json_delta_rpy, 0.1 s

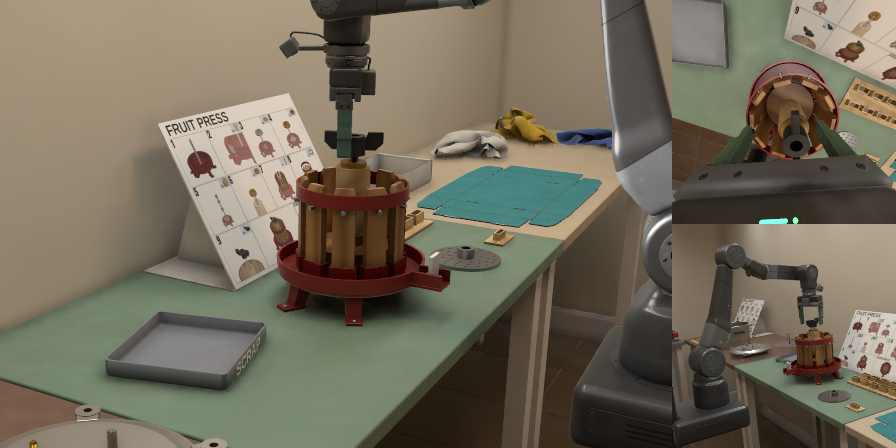R 575 5 257, 0 0 -100, 43 -90 0, 90. Base. Camera -51 1274 542, 43 -86 -28, -89 -45 2

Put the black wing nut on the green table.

{"arm": {"position": {"x": -0.5, "y": -4.4, "z": -0.7}, "grip": 0.51}}
